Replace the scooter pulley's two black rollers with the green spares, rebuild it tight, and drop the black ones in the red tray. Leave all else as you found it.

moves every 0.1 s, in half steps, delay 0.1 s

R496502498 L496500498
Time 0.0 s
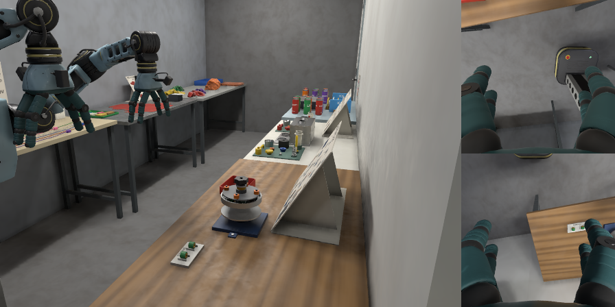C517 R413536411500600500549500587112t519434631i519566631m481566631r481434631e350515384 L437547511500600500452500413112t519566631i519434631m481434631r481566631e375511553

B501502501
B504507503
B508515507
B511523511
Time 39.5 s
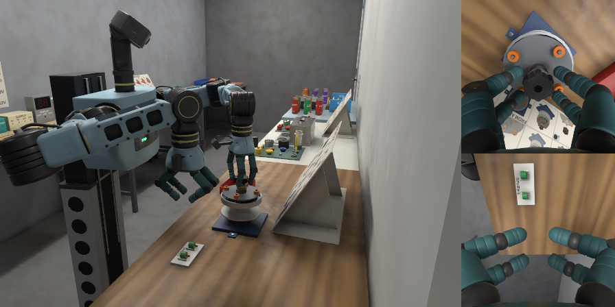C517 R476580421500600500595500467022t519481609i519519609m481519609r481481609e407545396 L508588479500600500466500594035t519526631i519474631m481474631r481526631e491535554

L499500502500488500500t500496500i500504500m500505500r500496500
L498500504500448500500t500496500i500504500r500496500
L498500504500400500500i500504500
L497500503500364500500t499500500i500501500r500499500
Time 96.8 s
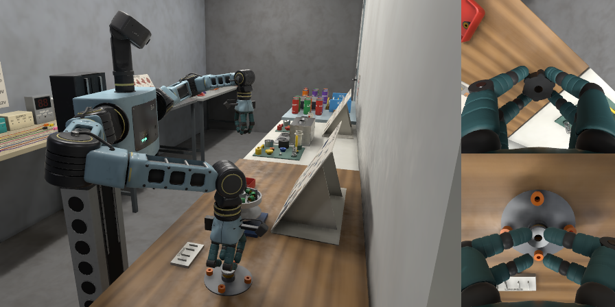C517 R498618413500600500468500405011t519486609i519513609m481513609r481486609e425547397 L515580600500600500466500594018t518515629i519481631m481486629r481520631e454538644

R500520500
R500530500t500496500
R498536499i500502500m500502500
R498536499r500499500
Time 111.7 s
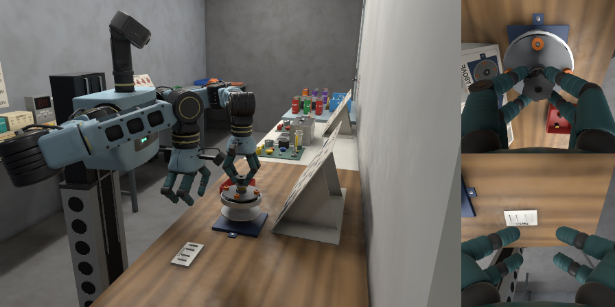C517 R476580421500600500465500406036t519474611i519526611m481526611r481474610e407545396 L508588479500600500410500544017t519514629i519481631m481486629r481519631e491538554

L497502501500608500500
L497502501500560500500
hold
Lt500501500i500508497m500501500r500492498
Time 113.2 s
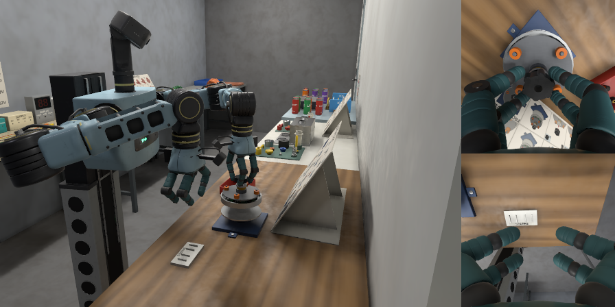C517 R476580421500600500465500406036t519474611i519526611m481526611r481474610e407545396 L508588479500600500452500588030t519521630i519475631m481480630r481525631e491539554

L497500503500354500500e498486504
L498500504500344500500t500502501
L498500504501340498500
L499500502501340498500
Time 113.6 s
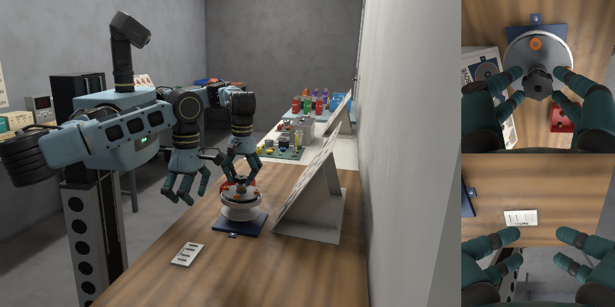C517 R476580421500600500465500406036t519474611i519526611m481526611r481474610e407545396 L508588480499600500404499527037t519526631i519473631m481474631r481527631e491537554

L499500502501340498500
L499500502498342499500
L499502502498342499500
L499502502498342499500
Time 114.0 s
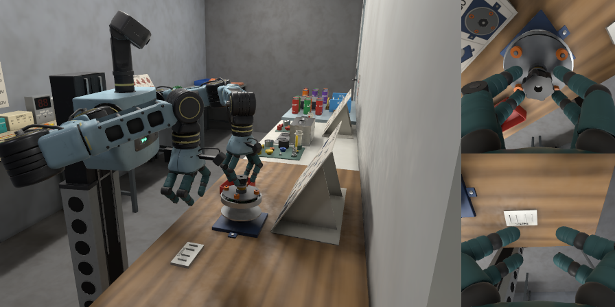C517 R476580421500600500465500406036t519474611i519526611m481526611r481474610e407545396 L508588479500600500419500442037t519526631i519473631m481474631r481527631e491536554

L497502501500340500500
L497500503500340500500
L497500503502340501500
L499500502500340500500
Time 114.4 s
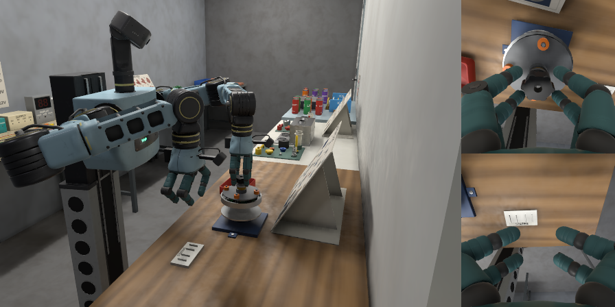C517 R476580421500600500465500406036t519474611i519526611m481526611r481474610e407545396 L508588479500600500495500400037t519526631i519473631m481474631r481527631e491534554

L499502502500342500500
L499502502501342498500e493478497
L497500503502342501500
L497500501502340501500
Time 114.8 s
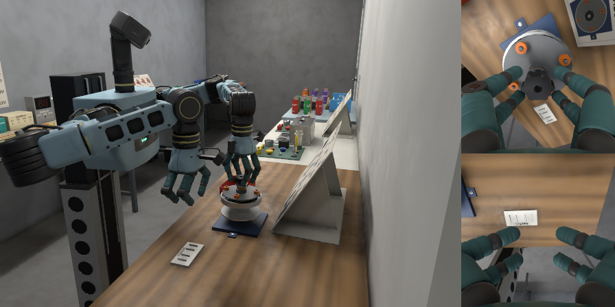C517 R476580421500600500465500406036t519474611i519526611m481526611r481474610e407545396 L508588479500600500575500434037t519526631i519473631m481474631r481527631e490532554

L499500502500340500500
L499500502500340500500
L499502502500342500500
L497500503500342500500
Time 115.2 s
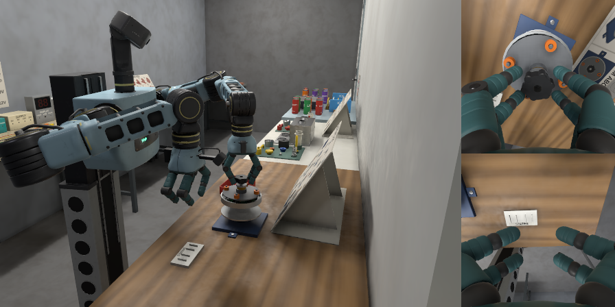C517 R476580421500600500465500406036t519474611i519526611m481526611r481474610e407545396 L508588479500600500598500518037t519526631i519473631m481474631r481527631e489529553

L497502503500342500500
L499500502500340500500
L499500502500340500500
L499500502500368500500
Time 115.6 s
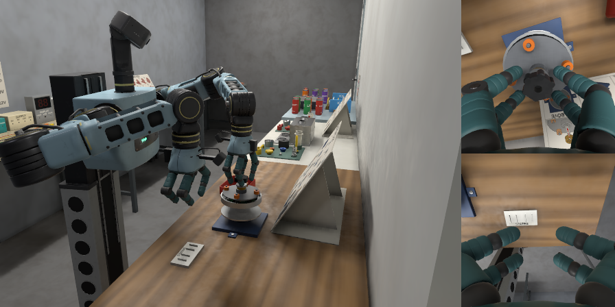C517 R476580421500600500465500406036t519474611i519526611m481526611r481474610e407545396 L508588479500600500547500588037t519526631i519473631m481474631r481527631e488526553

L499500502500416500500
hold
hold
hold
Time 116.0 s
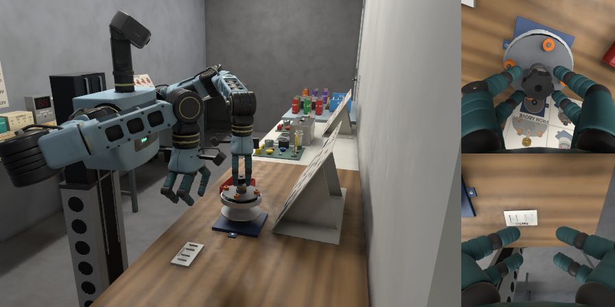C517 R476580421500600500465500406036t519474611i519526611m481526611r481474610e407545396 L508588479500600500501500600037t519526631i519473631m481474631r481527631e487524552

hold
Lt500495500i500504500m500504500r500495500
L497502503500502500500
Lt500495500i500504500m500504500r500495500
L498502504500512500500t500495500i500504501m500504501r500495500
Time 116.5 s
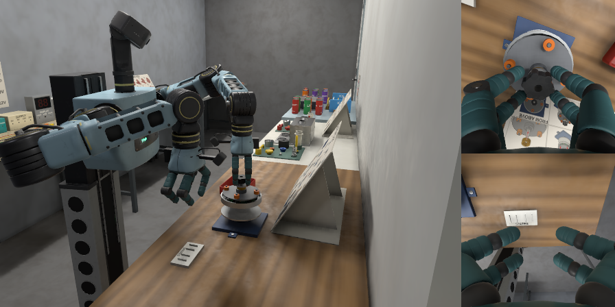C517 R476580421500600500465500406036t519474611i519526611m481526611r481474610e407545396 L508588479500600500502500600030t519522631i519476631m481477631r481523631e487524552

L499500502500552500500i500504501m500504501r500495500
L499500502500600500500t499500500i500504500m500499500
L499502502498636499500t500497499i500503499m500504499r500497499
L499502502498652499500t500494498i500507497m500509497r500492497
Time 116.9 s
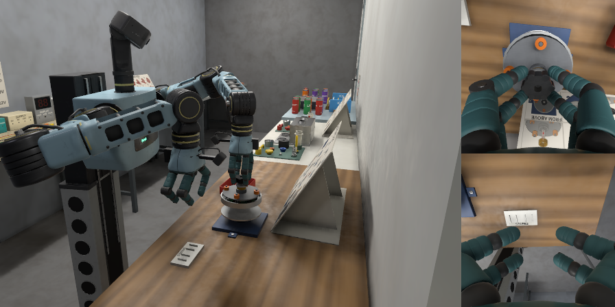C517 R476580421500600500465500406036t519474611i519526611m481526611r481474610e407545396 L508588480500600500534500594024t519520631i519480631m481479631r481519631e487525552

L497502501500658500500t500491496i500512495m500513495r500487495
L497502501500660500500t500493497m500510496
L497500501500660500500t500494498i500512496
L497500503500660500500
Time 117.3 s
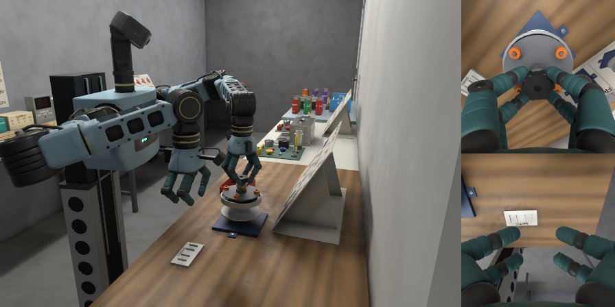C517 R476580421500600500465500406036t519474611i519526611m481526611r481474610e407545396 L508588479500600500594500534020t519517630i519480630m481483630r481518631e489528553

L497500503500658500500m500508497
L497500503500658500500
L497500503498658499500
L498500504498660499500
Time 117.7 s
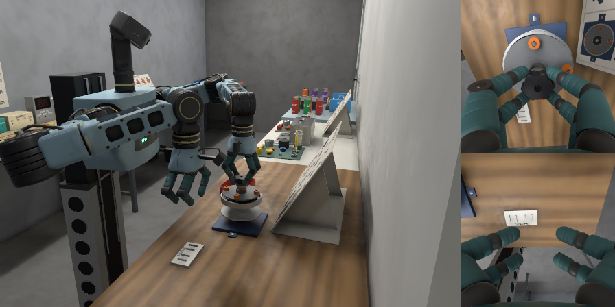C517 R476580421500600500465500406036t519474611i519526611m481526611r481474610e407545396 L508588479500600500585501448020t519517630i519480630m481483630r481518631e490531554

L498500504498660499500
L498500504500660500500
L498500504500658500500
L498500504500658500500
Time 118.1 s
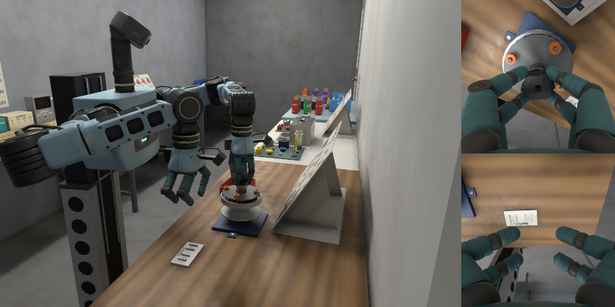C517 R476580421500600500465500406036t519474611i519526611m481526611r481474610e407545396 L508588479500600500512500401020t519517630i519480630m481483630r481518631e490534554

L498500504500660500500
L498500504500660500500
L499500502500660500500
L499500502497658501500
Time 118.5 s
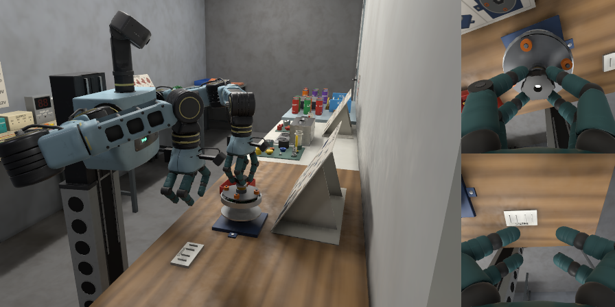C517 R476580421500600500465500406036t519474611i519526611m481526611r481474610e407545396 L508588480500600501430500429020t519517630i519480630m481483630r481518631e491536554

L499500502497658501500
L499500502500660500500
L499500502500660500500
L499500502500660500500
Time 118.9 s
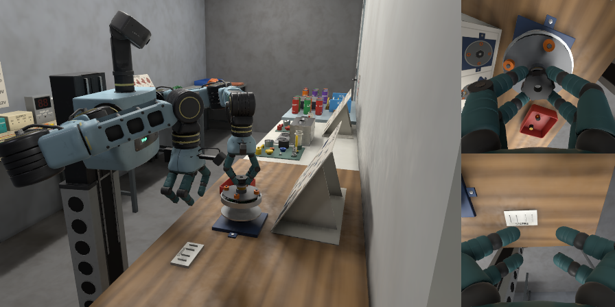C517 R476580421500600500465500406036t519474611i519526611m481526611r481474610e407545396 L508588480500600500401500510020t519517630i519480630m481483630r481518631e491537554

L499500502500658500500
L499500502500650500500
L497500501500610500500
hold
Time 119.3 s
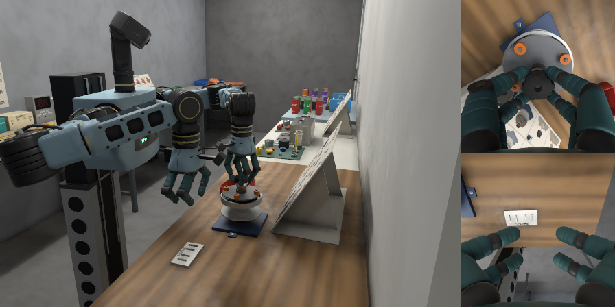C517 R476580421500600500465500406036t519474611i519526611m481526611r481474610e407545396 L508588480500600500444500583020t519517630i519480630m481483630r481518631e491539554

L497500501500524500500
Lt499496499i500510497m500506498r500490497
Lt499497499i500508498m500504499r500492497
hold
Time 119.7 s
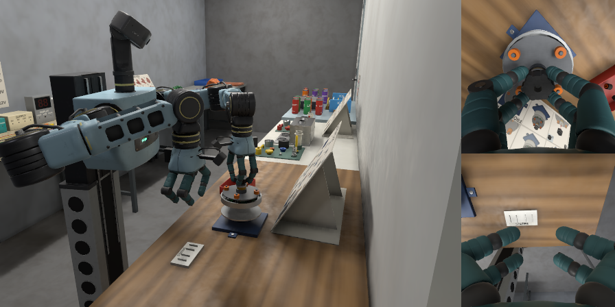C517 R476580421500600500465500406036t519474611i519526611m481526611r481474610e407545396 L508588480500600500459500591020t519517630i519480630m481483630r481519631e491539554

Lt500498500i500504499m500502500r500496499
L497500501500498500500t501500500i500501500m500501500r500499500
L497500501500496500500t501502500i500498500m500498500r500502500
Lt500504500i500496500m500496500r500504500
L499502502500470500500t500507500i500493500m500493500r500506500
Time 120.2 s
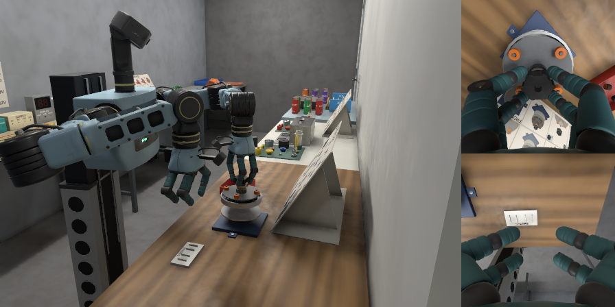C517 R476580421500600500465500406036t519474611i519526611m481526611r481474610e407545396 L508588479500600500458500591024t519519631i519479631m481481630r481521631e491539554

L499502502500424500500t500507500i500495500r500506500
L498502504500380500500r500504500e499488502
L498500504500354500500m500498500
L498500504500344500500
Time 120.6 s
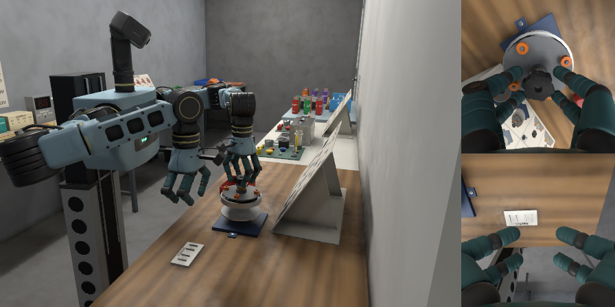C517 R476580421500600500465500406036t519474611i519526611m481526611r481474610e407545396 L508588479500600500424499565036t519526631i519474631m481475631r481526631e491539554

L499500502501340498500m500499500
L499502502501340498500
L497502501501340498500
L499502502498342499500
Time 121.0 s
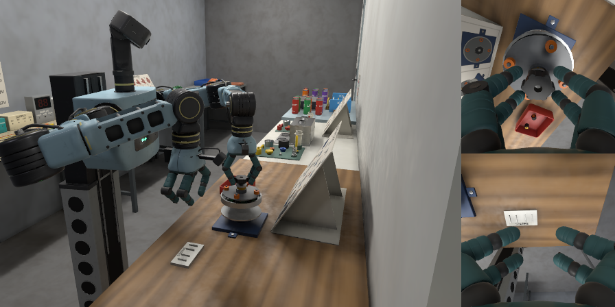C517 R476580421500600500465500406036t519474611i519526611m481526611r481474610e407545396 L508588479500600501402500482037t519526631i519473631m481474631r481527631e491537554

L497500503498342499500
L498500504498342499500
L499500502500340500500
L499500502500340500500
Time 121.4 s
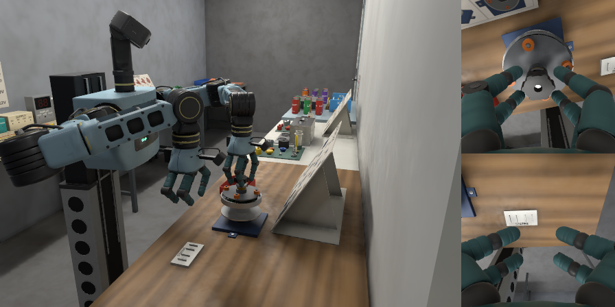C517 R476580421500600500465500406036t519474611i519526611m481526611r481474610e407545396 L508588480500600500453500412037t519526631i519473631m481474631r481527631e491535554

L497500501500340500500
L497500501500342500500
L499500502500342500500e493480495
L498502504502342501500
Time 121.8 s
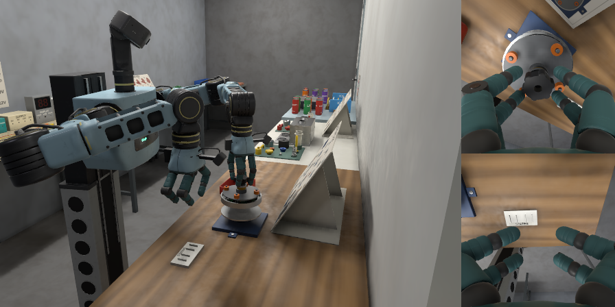C517 R476580421500600500465500406036t519474611i519526611m481526611r481474610e407545396 L508588479500600500529500404037t519526631i519473631m481474631r481527631e491534554

L499502502502340501500
L499500502500340500500
L499500502500340500500
L497500503500342500500
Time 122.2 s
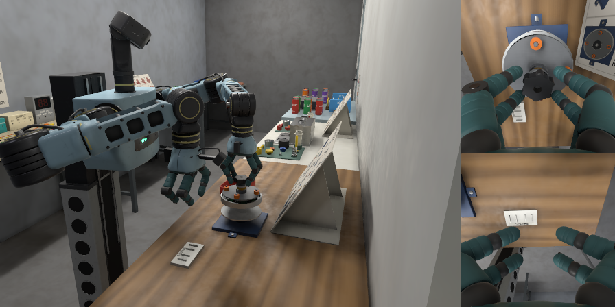C517 R476580421500600500465500406036t519474611i519526611m481526611r481474610e407545396 L508588479500600500597500474037t519526631i519473631m481474631r481527631e489531554

L497502503500342500500
L497500503500342500500
L499500502500340500500
L499500502500340500500
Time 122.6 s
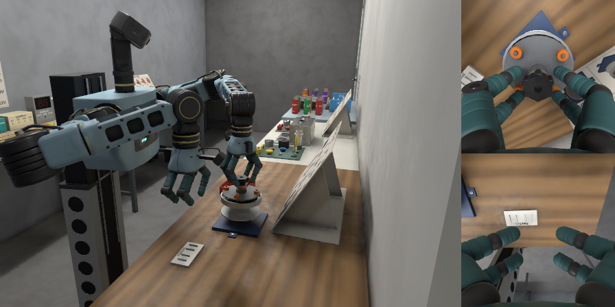C517 R476580421500600500465500406036t519474611i519526611m481526611r481474610e407545396 L508588480500600500581500559037t519526631i519473631m481474631r481527631e489528554

L499500502500340500500
L499502502500368500500
L499500502500416500500
hold
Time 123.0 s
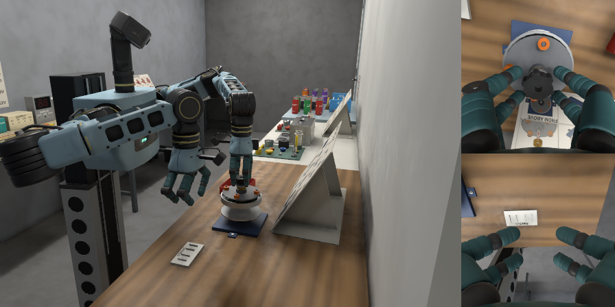C517 R476580421500600500465500406036t519474611i519526611m481526611r481474610e407545396 L508588479500600500510500599037t519526631i519473631m481474631r481527631e487525553

hold
hold
hold
Lt500496500i500505500m500504500r500495500
L497502503500502500500
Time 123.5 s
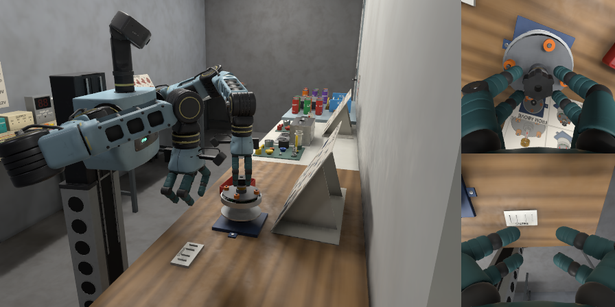C517 R476580421500600500465500406036t519474611i519526611m481526611r481474610e407545396 L508588479500600500500500600037t519526631i519473631m481474631r481527631e487525552

Lt500496500r500495500
L499502502500512500500t500496500i500505500m500504500r500495500
L499500502500552500500t500496500r500496500
L499500502500600500500m500504500
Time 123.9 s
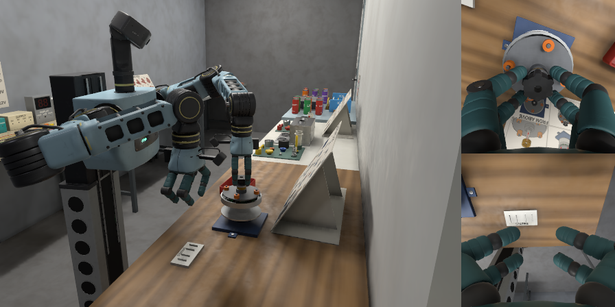C517 R476580421500600500465500406036t519474611i519526611m481526611r481474610e407545396 L508588479500600500504500600026t519521631i519479631m481478631r481521631e487525552

L498502504498636499500t500499500i500502499m500502500r500497499
L499502502497654501500t499497499i500507498m500507498r500493498
L499502502500658500500t499493498i500511496m500512496r500489496
L497502501500660500500
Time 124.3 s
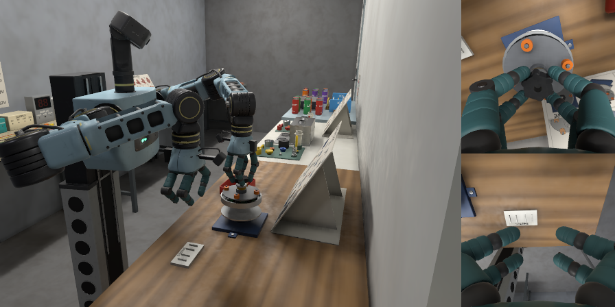C517 R476580421500600500465500406036t519474611i519526611m481526611r481474610e407545396 L508588479500600500570500572019t519519631i519484630m481480631r481516630e488527553

L497502501500660500500i500506498
L497502503500660500500t500494498r500495498
L499500502500658500500
L498502504498658499500
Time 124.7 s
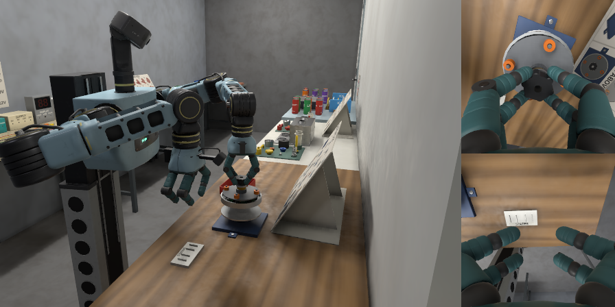C517 R476580421500600500465500406036t519474611i519526611m481526611r481474610e407545396 L508589479500600500599500490017t519519630i519486629m481480630r481514629e489530554

L498500504498658499500
L498502504498660499500
L499502502500660500500
L499502502500660500500
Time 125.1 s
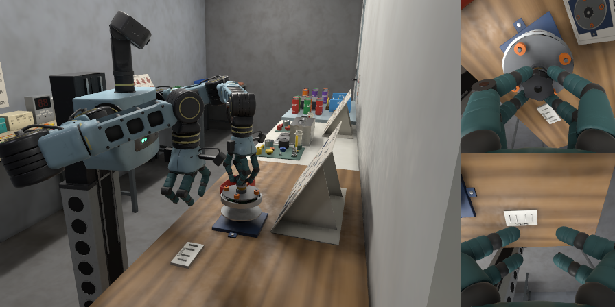C517 R476580421500600500465500406036t519474611i519526611m481526611r481474610e407545396 L508589480500600500554500416016t519519630i519486629m481481630r481514629e490533554

L499502502500660500500
L499502502498660499500
L499500502498660499500
L498502504498658499500
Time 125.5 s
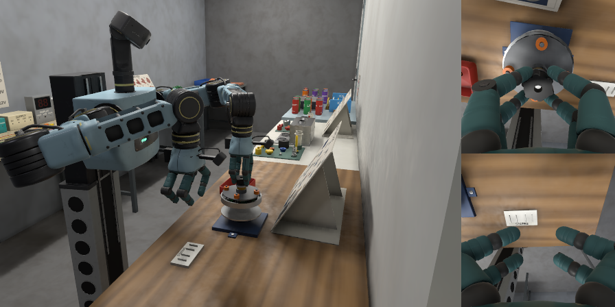C517 R476580421500600500465500406036t519474611i519526611m481526611r481474610e407545396 L508589479500600500468500405016t519519630i519486629m481481630r481514629e491535554

L499502502500658500500
L499502502500658500500
L499500502500660500500
L499502502500660500500
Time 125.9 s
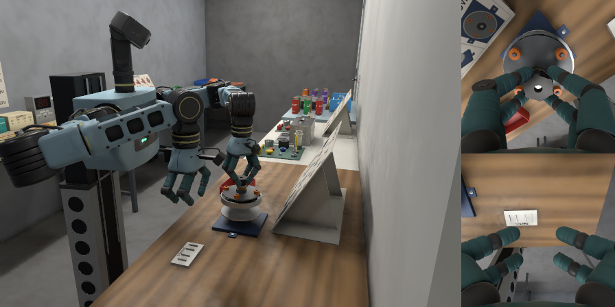C517 R476580421500600500465500406036t519474611i519526611m481526611r481474610e407545396 L508589479500600500406500466016t519519630i519486629m481481630r481514629e491537554

L497502501500660500500
L497502503500660500500
L497500503500660500500
L499500502500652500500
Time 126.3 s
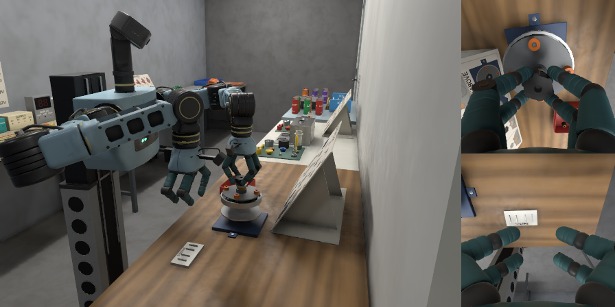C517 R476580421500600500465500406036t519474611i519526611m481526611r481474610e407545396 L508589479500600500415500553016t519519630i519486629m481481630r481514629e491538554

L499500502499610502500
hold
L498502504500522500500
Lt499496499i500501500m500507498r500499500
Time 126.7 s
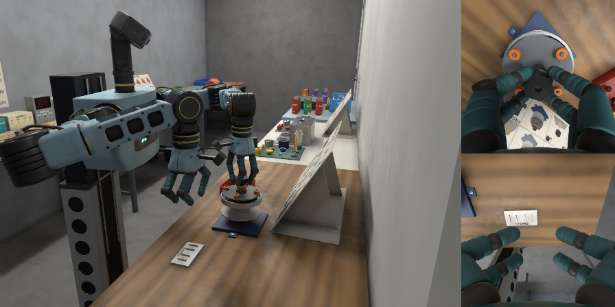C517 R476580421500600500465500406036t519474611i519526611m481526611r481474610e407545396 L508589479499600500458500591016t519519630i519486629m481481630r481514629e492539554

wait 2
Lt500498500i500501500m500504499
L499502502500498500500t501500500m500501500r500499500
Lt500502500i500498500m500498500r500502500
L497502501500488500500t500504500i500496500m500496500r500504500
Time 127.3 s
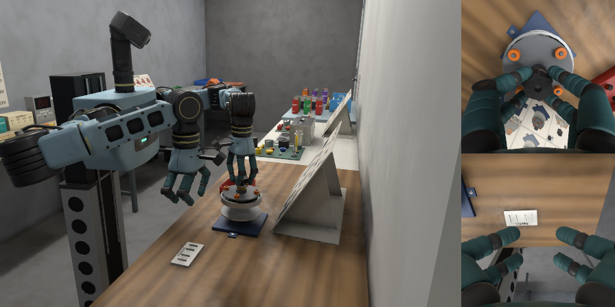C517 R476580421500600500465500406036t519474611i519526611m481526611r481474610e407545396 L508589480500600500459500591018t520519631i519485630m481480631r481515630e492539554

L497502501500448500500t499506500i500491500m500494500r500509500
L497500501500400500500t499507500i500489501m500493500r500510501e498490499
L498500504500364500500t499503500i500488501m500497500r500511501
L498500504500348500500r500509501
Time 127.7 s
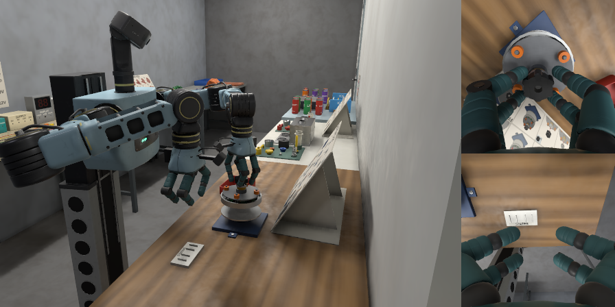C517 R476580421500600500465500406036t519474611i519526611m481526611r481474610e407545396 L508589479500600500439500579031t519526631i519478630m481474631r481522630e491539554

L498500504500342500500i500498500r500503500
L499500502500340500500i500501500r500499500
L497500501500340500500
L497502501500340500500
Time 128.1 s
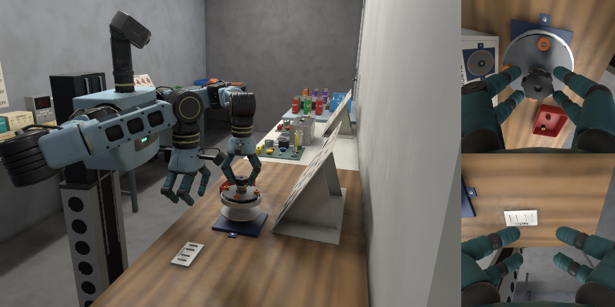C517 R476580421500600500465500406036t519474611i519526611m481526611r481474610e407545396 L508589480500600500400500504038t518526631i519472631m481473631r481528631e491537554

L499502502501342498500
L499502502501342498500
L499500502501342498500
L497500501500340500500e496482500
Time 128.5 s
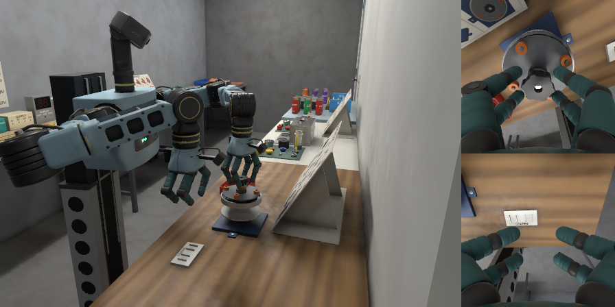C517 R476580421500600500465500406036t519474611i519526611m481526611r481474610e407545396 L508589480500600500434500425037t518526631i519473631m481473631r481527631e491536554

L497500503500340500500
L498500504500340500500
L498500504500342500500
L499500502500342500500
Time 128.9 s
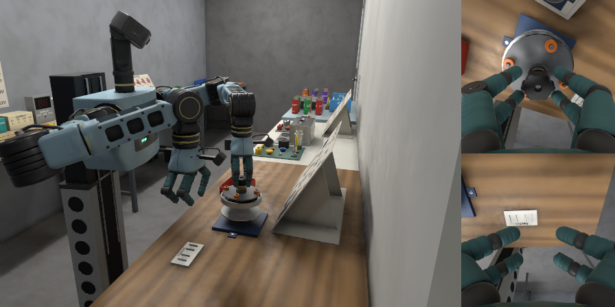C517 R476580421500600500465500406036t519474611i519526611m481526611r481474610e407545396 L508589479500600500518500402037t518526631i519473631m481473631r481527631e490534554

L499502502500342500500
L499502502500340500500
L497502501500340500500
L497500503502340501500
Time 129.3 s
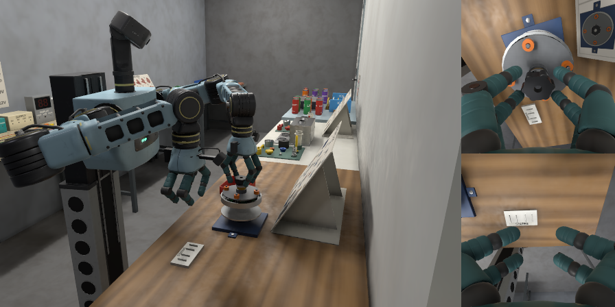C517 R476580421500600500465500406036t519474611i519526611m481526611r481474610e407545396 L508589479500600500588500453037t518526631i519473631m481473631r481527631e490532554

L499500502500342500500
L499500502500342500500
L499500502500342500500
L499500502500342500500
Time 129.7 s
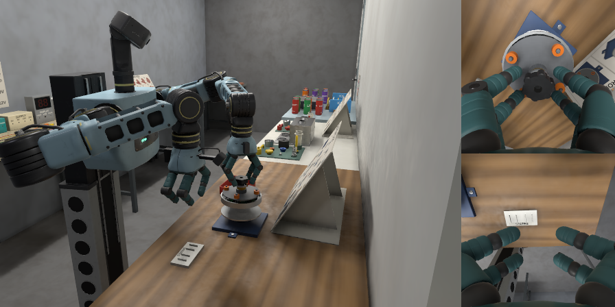C517 R476580421500600500465500406036t519474611i519526611m481526611r481474610e407545396 L508589479500600500592500540037t518526631i519473631m481473631r481527631e489529554

L497500503500340500500
L498500504500348500500
L497502503500390500500
L499502502
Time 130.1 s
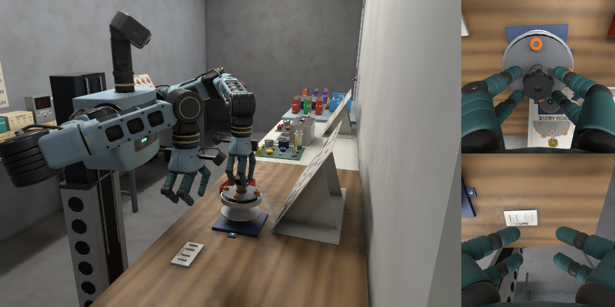C517 R476580421500600500465500406036t519474611i519526611m481526611r481474610e407545396 L508589480500600500527500596037t518526631i519473631m481473631r481527631e488526553

hold
hold
hold
hold
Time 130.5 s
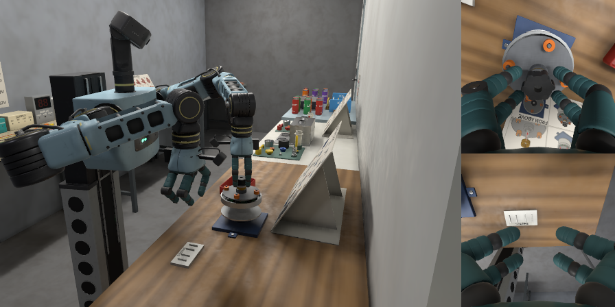C517 R476580421500600500465500406036t519474611i519526611m481526611r481474610e407545396 L508589479500600500501500600037t518526631i519473631m481473631r481527631e487525553

Lt500496500i500509500m500504500r500496500
hold
L499500502500502500500t500496500i500504500m500505500r500496500
L499500502500512500500t500496500i500504500m500504500r500496500
L497500503500554500500t500496500i500499500m500504500r500496500
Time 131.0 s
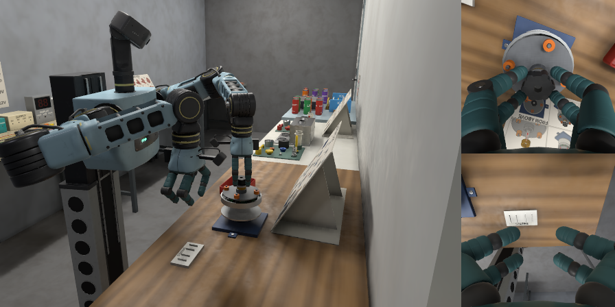C517 R476580421500600500465500406036t519474611i519526611m481526611r481474610e407545396 L508589479500600500502500600027t518522631i519479631m481477631r481523631e487525553

L497502503500600500500m500504500r500496500
L498502504499636502500t500499500i500504500r500498500
L499502502499652502500t500497499i500510498m500506498r500493498
L497502501500658500500t500494498i500514496m500510496r500488496
